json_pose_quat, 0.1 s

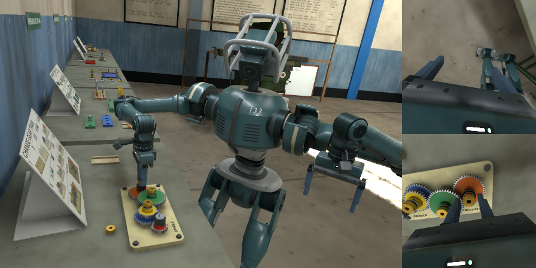R 390 -214 84, 0 0 -100, -52 -85 0, 38. L 272 373 209, -1 0 -100, 0 -100 0, 110. Base. Camera 1051 427 607, -80 -50 -34, -56 82 10
{"right": {"position": [0.390, -0.214, 0.084], "rotation": [0.002, 0.963, -0.271, 0.001], "gripper": 0.038}, "left": {"position": [0.272, 0.373, 0.209], "rotation": [0.000, 1.000, 0.001, -0.005], "gripper": 0.110}, "base": [0.000, 0.000, 0.000]}

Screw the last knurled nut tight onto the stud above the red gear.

{"right": {"position": [0.393, -0.213, 0.094], "rotation": [0.002, 0.965, -0.263, 0.001], "gripper": 0.046}}
